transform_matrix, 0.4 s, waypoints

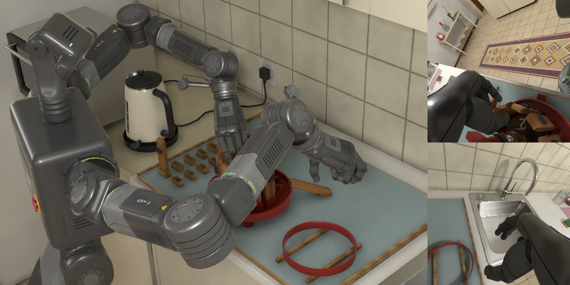R 480 -345 316, 11 23 -97, 91 -42 0, 59, tips 15 10 125, 23 84 125, 6 83 126, -10 40 66, -22 39 59. L 386 -7 210, 11 -4 -99, 41 91 0, 12, tips 15 -28 124, 15 -66 125, 6 -43 73, -10 -40 65, -22 -39 60. Base. Camera -188 -1380 1186, 31 79 -53, 91 -40 -7
right matrix: 0.402 0.910 0.107 0.480 0.879 -0.416 0.234 -0.345 0.258 0.000 -0.966 0.316; gripper: 0.059; thumb: 0.015 0.010 0.125; index: 0.023 0.084 0.125; middle: 0.006 0.083 0.126; ring: -0.010 0.040 0.066; little: -0.022 0.039 0.059
left matrix: -0.908 0.405 0.108 0.386 0.403 0.914 -0.044 -0.007 -0.116 0.003 -0.993 0.210; gripper: 0.012; thumb: 0.015 -0.028 0.124; index: 0.015 -0.066 0.125; middle: 0.006 -0.043 0.073; ring: -0.010 -0.040 0.065; little: -0.022 -0.039 0.060
base: 0.000 0.000 0.000

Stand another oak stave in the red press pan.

right matrix: 0.402 0.909 0.107 0.481 0.879 -0.416 0.233 -0.345 0.257 0.000 -0.967 0.316; little: -0.021 0.039 0.059
left matrix: -0.659 0.752 -0.019 0.316 0.751 0.660 0.026 0.112 0.032 0.003 -0.999 0.197; thumb: 0.016 -0.028 0.124; little: -0.021 -0.039 0.059
